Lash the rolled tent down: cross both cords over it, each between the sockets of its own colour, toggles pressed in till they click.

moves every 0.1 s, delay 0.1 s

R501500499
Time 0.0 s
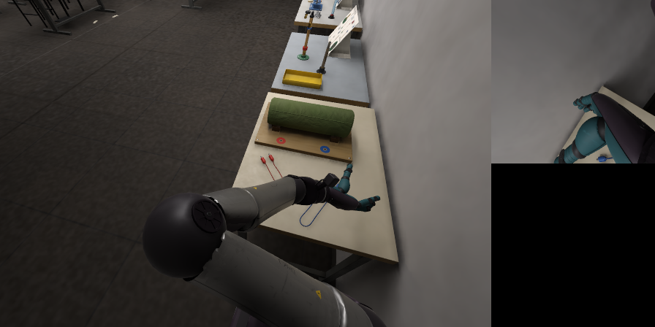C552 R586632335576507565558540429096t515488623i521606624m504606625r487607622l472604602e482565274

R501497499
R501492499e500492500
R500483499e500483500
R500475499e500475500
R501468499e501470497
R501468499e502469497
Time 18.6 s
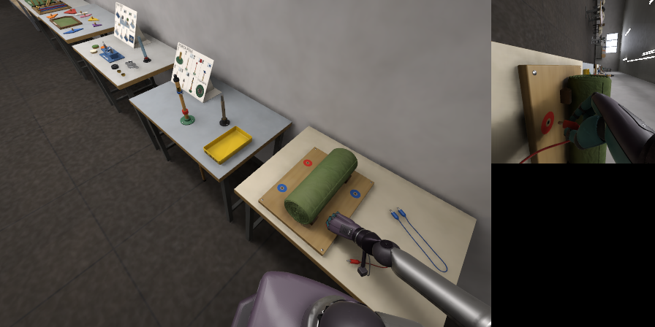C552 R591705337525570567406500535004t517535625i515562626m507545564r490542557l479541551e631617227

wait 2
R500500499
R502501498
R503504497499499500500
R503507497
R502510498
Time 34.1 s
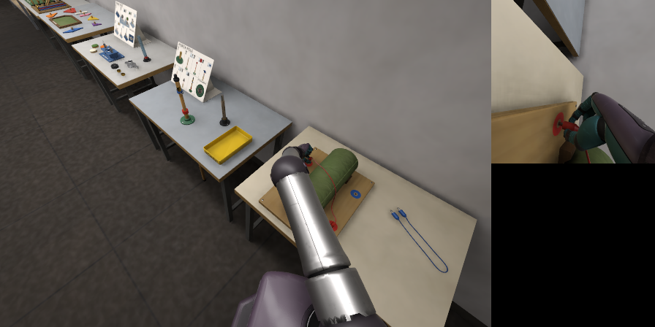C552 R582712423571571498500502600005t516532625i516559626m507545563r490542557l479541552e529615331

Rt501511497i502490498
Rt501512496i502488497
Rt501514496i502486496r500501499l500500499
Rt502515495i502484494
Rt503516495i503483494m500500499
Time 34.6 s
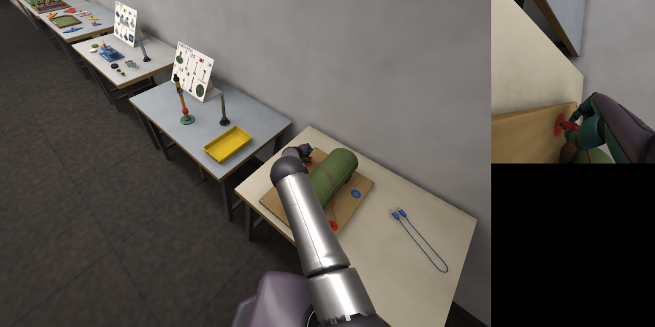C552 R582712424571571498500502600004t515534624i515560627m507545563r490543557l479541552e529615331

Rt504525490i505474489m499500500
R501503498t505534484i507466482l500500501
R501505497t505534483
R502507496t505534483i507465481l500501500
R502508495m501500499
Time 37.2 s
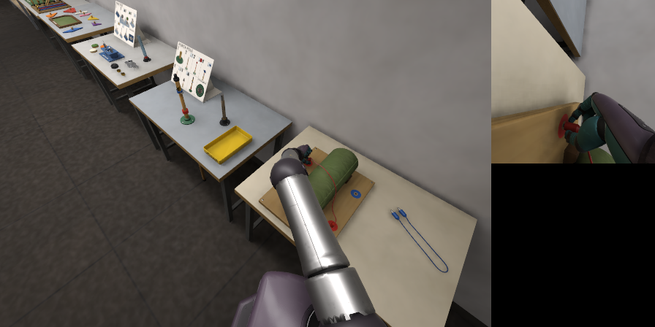C552 R582714423571571498500502600009t514530624i516562626m507545562r490543556l478542551e529618331

R500493497t501496500i499505499m500499506r500499504l500499503
Rt501500500m499500506r500497504l501499505
R501498499501500500500i500498500m499500505r500497504l501499504
Rm500500505r500499505
Ri500499500m500500502l500500502
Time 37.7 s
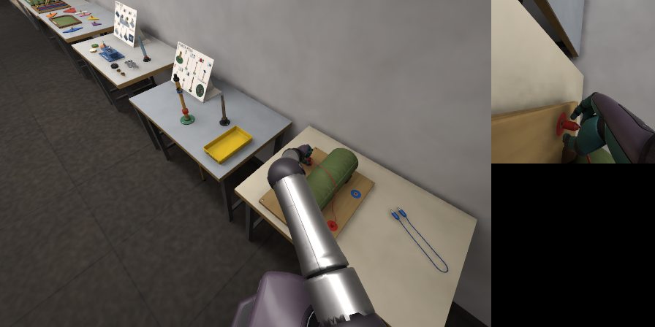C552 R582713423571571500500500600017t515525624i515569625m506543572r490540563l479540558e527617331

R500499498m500500502l500500501
hold
hold
Rt500504500i500495500
hold
Rt500504500i500495500
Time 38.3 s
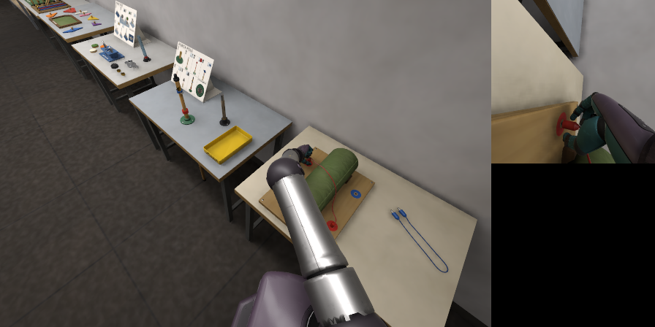C552 R582713423571571500500500600012t515528624i515565625m506543574r490540566l479539559e527617331

Rt500504500i500495500
Ri501495500
Rt500503500i500499500
Rt500504500
R501500498
R501501497t499500500i500497499
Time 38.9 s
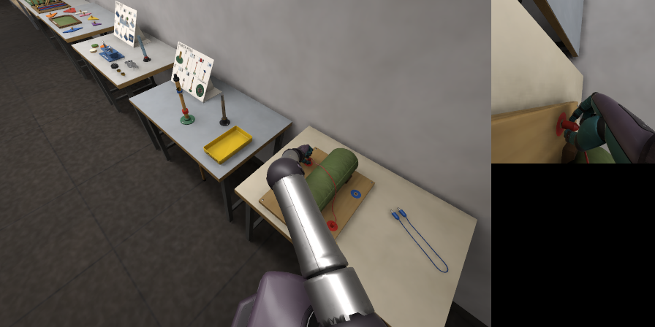C552 R582713423571571500500500600005t515533624i515563626m506543575r490540566l479539559e527617331

R502503496t501512496i503484495m500500498r500500499l500500499
R502505496t503524490i505473489m500500497r500500497l500500497
R502507495t505532485i507466483m500500497
R502509495t504530485m500500497r500500497l501501498
R502510495m500500497r500500497l501501498
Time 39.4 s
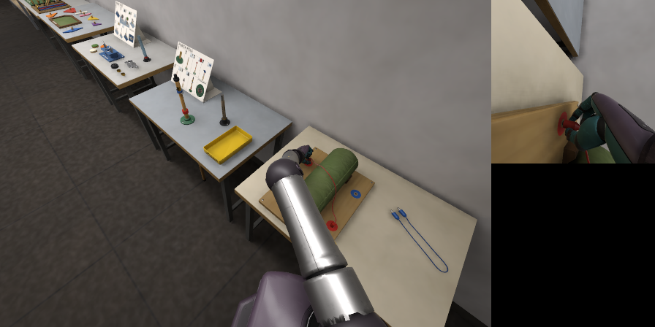C552 R583714423571570501500499600001t514536623i515561625m506544571r490540562l479540556e526618331

R502512495t505529486m500500497l501501498
R502512495m500500497r500500497l500500498
hold
R502506495m500500497r499501497l500500498
R501503497
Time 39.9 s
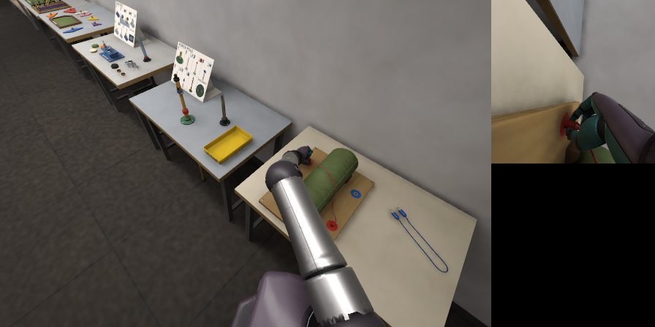C552 R583715423571570501500499600001t514536623i515561625m507544567r490541558l479540553e526619331

R501500498m500500497l500501498
R500497499
R500496499t506529486m500501498r500501499
R500496499
Rt505527488i506469485m500501499r500501499
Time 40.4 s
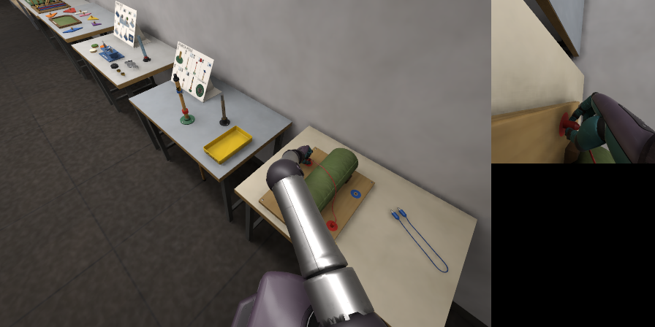C552 R583714423571571500500500600002t515536623i516561625m507545563r490542557l478541551e526618331

Rt503519493i504477491m500501498r500501499l500501499
Rt502516495i503480493m500500499
Rr500501499
Rt503518493i504479491
Rt501510497i502489496
R500499499t500500499i500501500
Rt499498500i499502500r500499500
Rt500496500i499504500
R498496498t500493500i500507500m500500502r500499502l500499502
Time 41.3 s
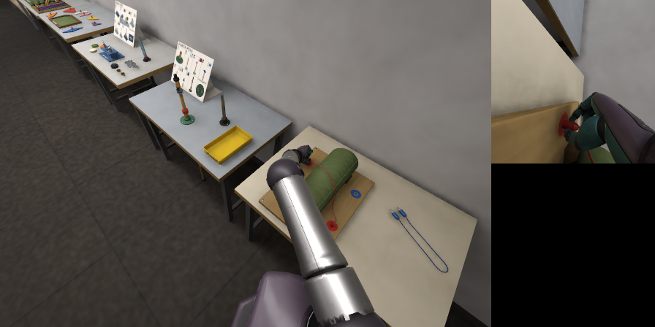C552 R582714423571571500500500600007t516532624i515563626m507545562r490542555l478542550e527618331

R494492498t500493500i500506500m500497504r500499504
R488480497i500503500m500500505r500499507l500499504
R483467496m500500506r500499506l501498506
R484451492501501501500t500500501m500500506r500500503l501499504
R491438487502502503500m499499505r500500502
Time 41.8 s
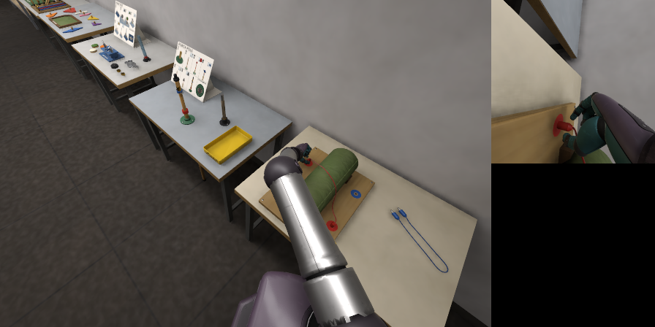C552 R578706422571571500500500600017t515525624i515569626m507544569r490541563l478540556e522609329

R505432480503505505500t500501500m499499503r500500502l500500502
R521433472505508508500m500500502
R534440465507512511500m500501502r500500502
R545449459510515514500l500499501
R552458455511517516500
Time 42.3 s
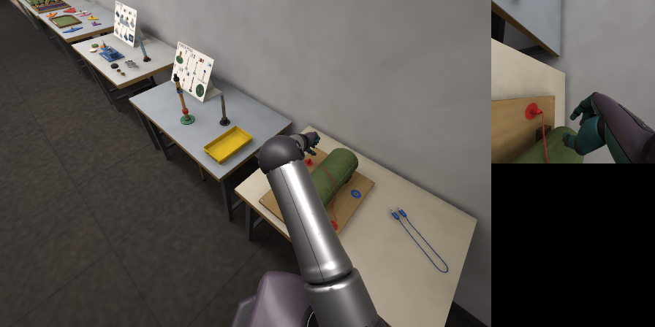C552 R584680412563578499511493599015t516526624i515569626m506543574r490541565l478540559e520583322

R557467452512517517500
R560474451512518517500l501500500
R561480449512518517500
R562485449512518517500e533476494
R562489448512518517500
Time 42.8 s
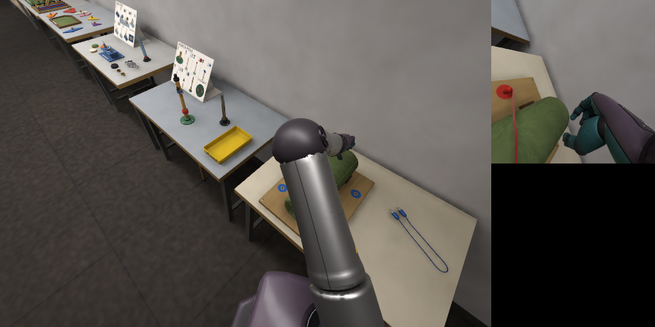C552 R607668392541591500539482590016t516526624i515569626m506544574r490541566l479539559e529569317

R562494447512518517500
R562497447512518517500
R562501446512518517500
R563504447513517517500e567486486
R562508447513517517500e569492484
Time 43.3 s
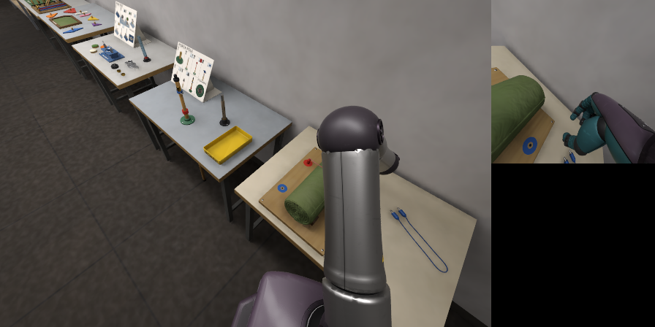C552 R633667371518598510566480572016t516526624i515569626m506544574r490541566l479539559e552562313

R561513448513517517500e571498482
R559519448512518517500e571504480
R558526450512518518500e570513481
R553536454512517517500e567524485
R547547459511516516500e563536490
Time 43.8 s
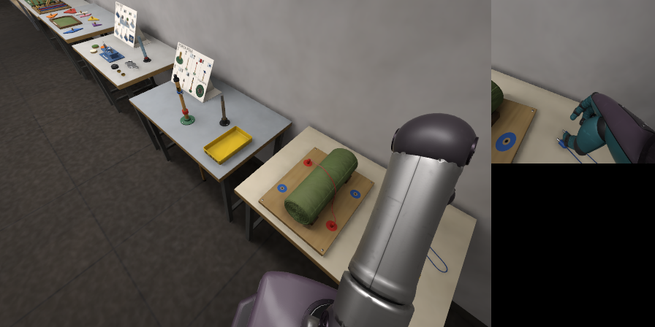C552 R657675350498597526586489549016t516526624i515569626m506544574r490541566l479539559e582565306

R536556468510514513500
R525562478508511510500
R515560487506507507500
R507553495503504504500
R502540499502503502500
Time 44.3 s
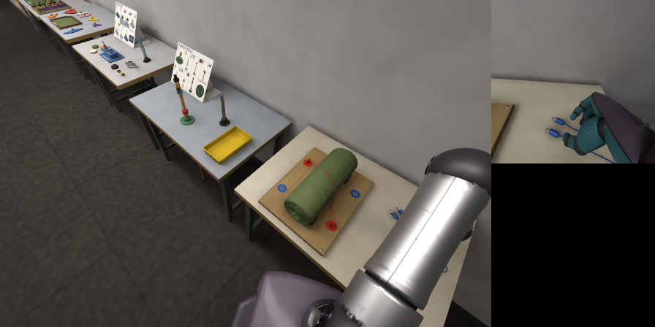C552 R670699339487591539594500533016t516526624i515569626m506544574r490541566l479539559e601584305

R499527502
R498515501
R499507500e498509506
R499502500
hold
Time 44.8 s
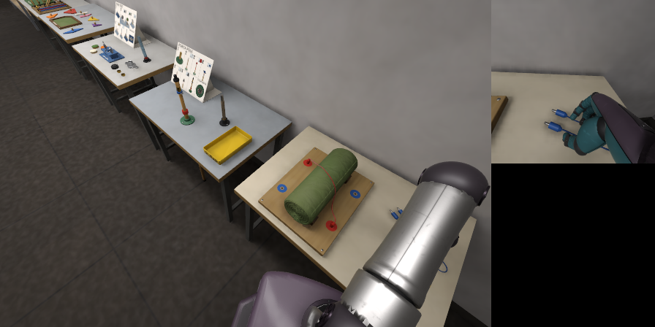C552 R670709340486590540595500531016t516526624i515569626m506544574r490541566l479539559e602591307

hold
hold
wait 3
R498499500
hold
hold
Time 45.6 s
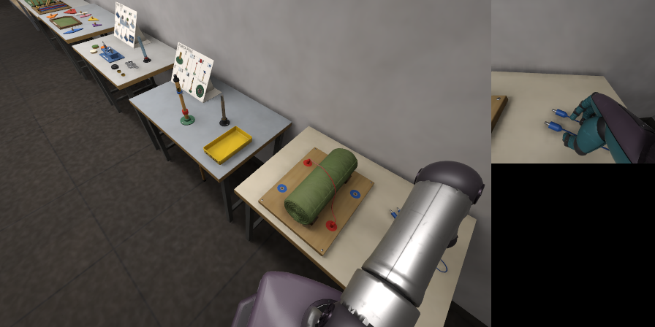C552 R670709340487590540595500531016t516526624i515569626m506544574r490541566l479539559e602591308

hold
hold
R499504503504500501500
R499510508509500503500
R499521513519499506500
R498527515527499509500
